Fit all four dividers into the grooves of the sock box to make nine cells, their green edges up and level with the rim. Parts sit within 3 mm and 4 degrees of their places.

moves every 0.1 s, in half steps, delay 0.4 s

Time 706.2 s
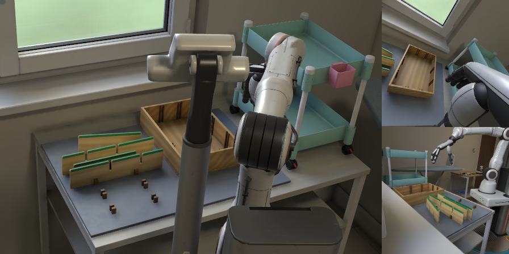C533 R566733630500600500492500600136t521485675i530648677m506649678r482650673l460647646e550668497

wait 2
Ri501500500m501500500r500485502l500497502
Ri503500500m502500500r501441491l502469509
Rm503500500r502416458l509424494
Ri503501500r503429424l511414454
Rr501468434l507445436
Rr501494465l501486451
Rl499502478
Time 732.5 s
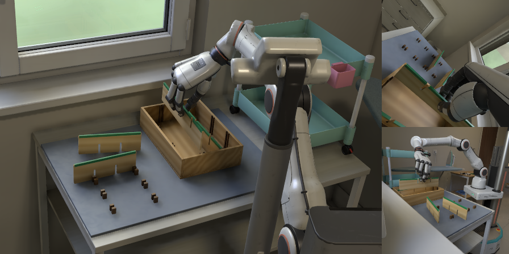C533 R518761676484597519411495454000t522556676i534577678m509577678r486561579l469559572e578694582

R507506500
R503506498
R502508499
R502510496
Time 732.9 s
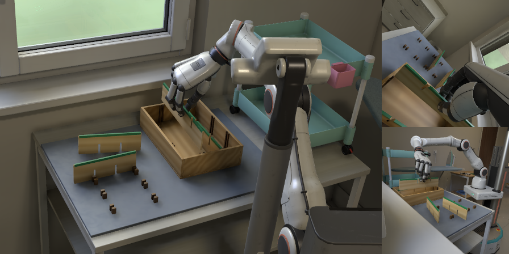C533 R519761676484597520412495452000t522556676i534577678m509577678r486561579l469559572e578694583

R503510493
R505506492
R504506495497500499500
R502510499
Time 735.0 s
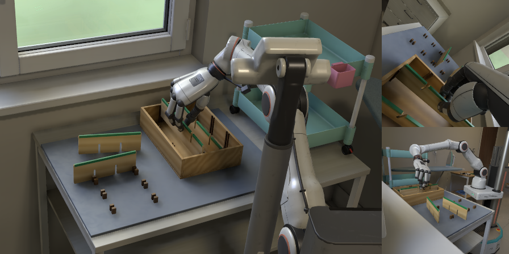C533 R519777676485597517412494452000t521556676i534577678m509577678r486561579l469559572e578698586

Rt500499500i500501500m500501500
Rt500499500
R502500499t500498500i500502500m500502500
Rt500498500i500503500m500502500
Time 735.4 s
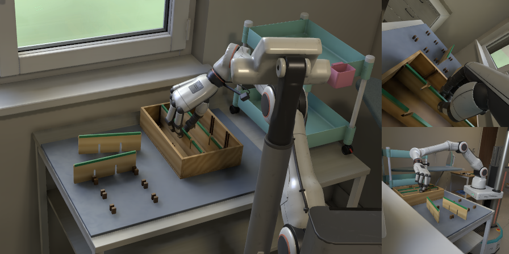C533 R519782676485597517412494452000t521556676i534577678m509577678r486561579l469559572e577699587

Rt500495500i500506500m500507500r500499502l500499502
Rt500494500i500506500m500507500
Rt500496500r500497509l500499506
Rr500498506l501497509
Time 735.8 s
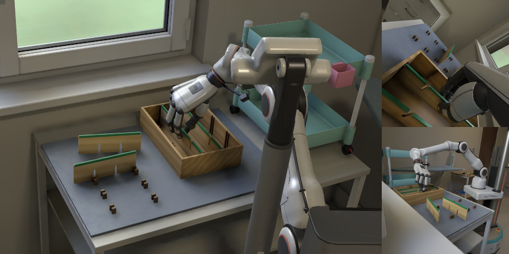C533 R519782676485597517412494452004t521553676i534579678m509579678r486561579l469559572e577699587

R503494498t500498500i500502500m500502500r500496506
R503480498t500496500i500504500m500503500r500498505l501500504
R501462497l501500503
R494440494500502500500r500500503
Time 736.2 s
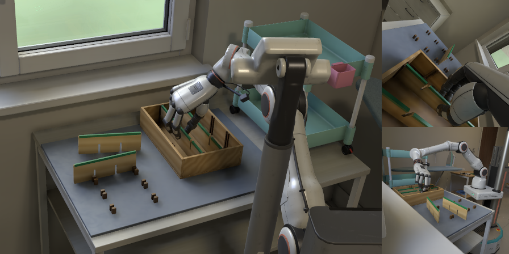C533 R519782676485597517412495452017t521548676i534585678m509586678r486558585l468558576e577699587

R485432488498506501500r500501502
R473444477497516499500r500501502l500499501
R462466467496526500500
R456482464494532502500
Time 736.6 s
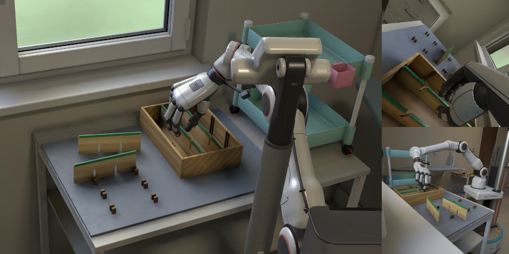C533 R519776676485597517412495452023t521544676i534589678m509589678r486556591l470556583e578697585

R460488467496536500500
R460494467496536500500
R460496467496534500500
R460498467496534500500
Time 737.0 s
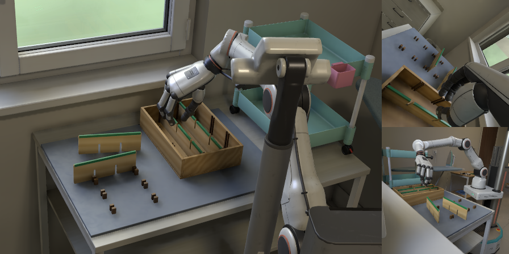C533 R512766670487598516406493466024t521544676i534589678m509589678r486557593l469555585e576689576

R460496467497534502500
R462496467497534502500
R462498467497534502500
R460498467496534500500
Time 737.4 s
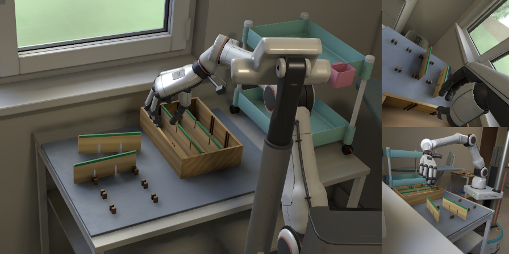C533 R503766663492599514401493493024t521544676i534589678m509589678r486557593l469555585e575681566

R460498467496534500500
R460498467496534500500
R460498467496534500500
R461498468497534499500
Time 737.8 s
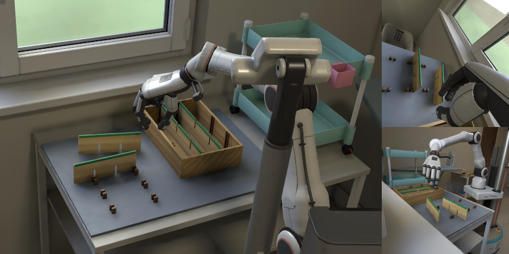C533 R494766656495599512402492519024t521544676i534589678m509589678r486557593l469555585e574676557

R461496468497534499500
R462496467496532500500
R461496468496534500500
R461498468496534500500
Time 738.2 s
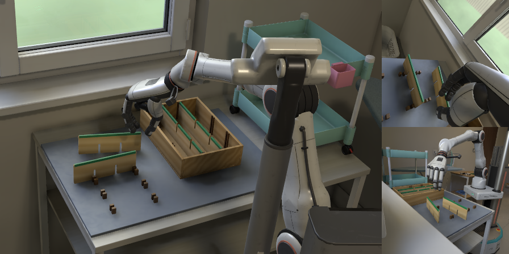C533 R485766649498600508411494545024t521544676i534589678m509589678r486557593l469555585e572674550

R460500467496534500500
R460502467496534500500
R461504468496534500500
R462512470497530499500
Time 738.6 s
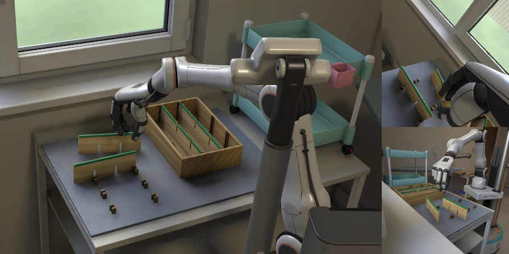C533 R476766642499600505425496566024t521544676i534589678m509589678r486557593l469555585e569673545

R464520470497524499500
R475522480498514501500
R489518490498506501500
R500510496
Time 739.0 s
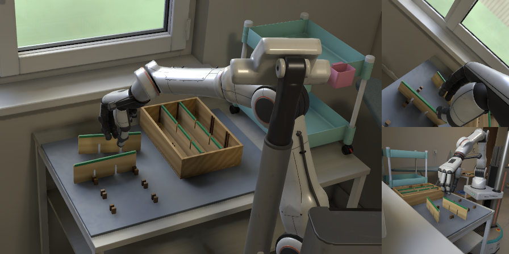C533 R467767635500600501445499583024t521544676i534589678m509589678r486557593l469555585e563674544

R501504497500500500500
R502498499
hold
Rt500502500i500498500m500497499
